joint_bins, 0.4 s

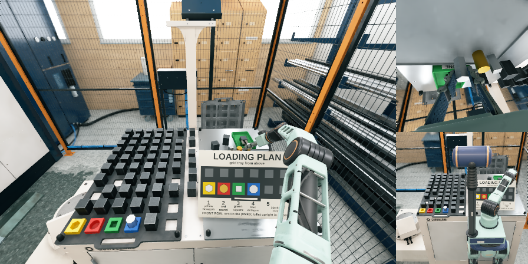R joints 34 72 17 44 24 44 -70, 799 -244 78, 58 26 -77, -40 91 1, 29. Torso joints 448. Base. Camera 10 130 706, 84 -4 -54, -5 -100 0

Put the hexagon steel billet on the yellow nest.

125 82 127 174 129 119 144 36 128 128 128 128
